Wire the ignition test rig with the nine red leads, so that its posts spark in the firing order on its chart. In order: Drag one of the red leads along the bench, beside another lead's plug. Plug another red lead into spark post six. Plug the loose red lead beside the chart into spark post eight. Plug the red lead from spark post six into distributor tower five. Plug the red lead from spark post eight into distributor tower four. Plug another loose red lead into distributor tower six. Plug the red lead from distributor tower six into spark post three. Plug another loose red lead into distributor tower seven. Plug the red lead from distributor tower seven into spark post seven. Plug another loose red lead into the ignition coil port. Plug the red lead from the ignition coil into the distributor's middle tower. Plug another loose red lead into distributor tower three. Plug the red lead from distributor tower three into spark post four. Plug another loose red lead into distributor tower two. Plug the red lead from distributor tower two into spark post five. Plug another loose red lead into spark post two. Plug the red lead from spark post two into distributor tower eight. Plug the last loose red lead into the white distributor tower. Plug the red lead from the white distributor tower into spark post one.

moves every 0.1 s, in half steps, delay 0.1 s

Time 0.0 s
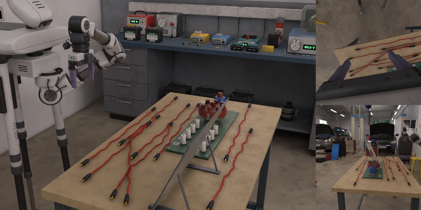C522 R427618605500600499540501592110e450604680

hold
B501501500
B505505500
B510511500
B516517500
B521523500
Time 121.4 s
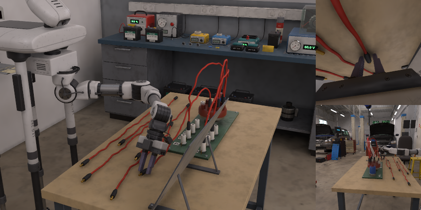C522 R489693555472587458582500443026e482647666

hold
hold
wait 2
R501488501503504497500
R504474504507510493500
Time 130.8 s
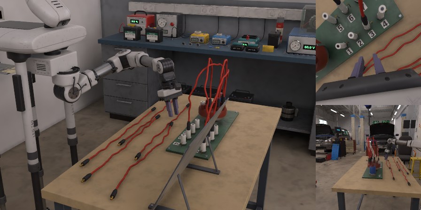C522 R521671649517597485424503435027e459624729

R506502617525530517500
R512506614525530515500
R516508610526532513500
R520510605524532509500
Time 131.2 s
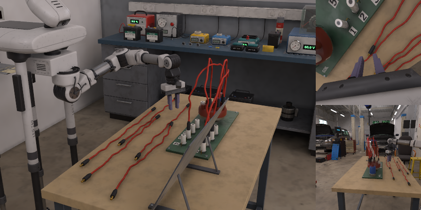C522 R522671672505600499412504452027e454623734

R523512602523534508500
R528514599523534505500
R532516598523534505500
R535516592523534502500
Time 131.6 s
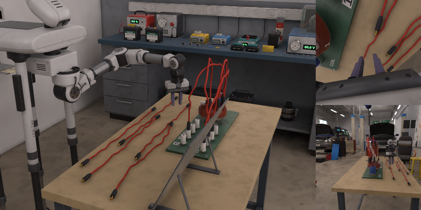C522 R527674693502599514403505475027e452623736

R536518590523536502500
R536518588521536501500
R536518585521536501500
R533518579521536501500
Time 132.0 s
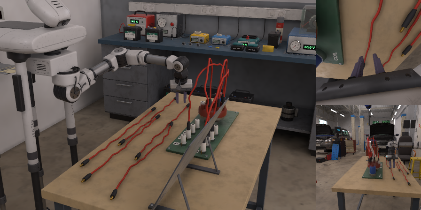C522 R534678711505596528400506500027e451623737

R530516574521536501500
R525516567521534501500
R524516560521534501500
R522514547518530501500
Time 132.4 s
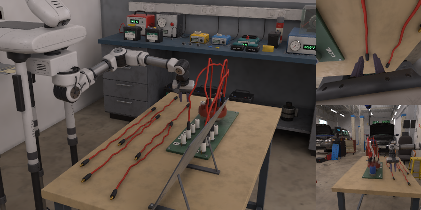C522 R540681725513591539403503525027e450624738

R517512537514524499500
R510506525510516498500
R505504515507512498500
R505502507
